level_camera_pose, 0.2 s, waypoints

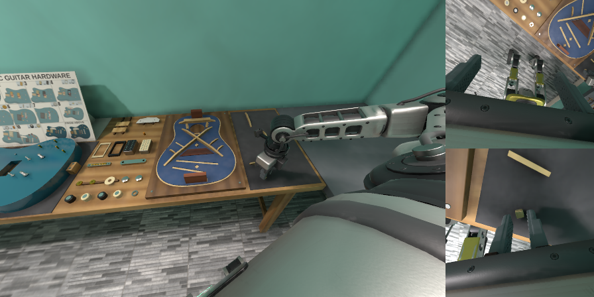R 160 462 313, 0 100 0, 76 0 65, 23. L -351 -5 197, 0 100 0, 86 0 51, 110. Base. Head -31 46. Camera 492, 0 72 69, 100 0 0
R540615328500600500576500565023 L412499299500600500586500551110 B500500500 E500500

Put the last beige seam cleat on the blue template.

R540618328500600500574500568023 E500499
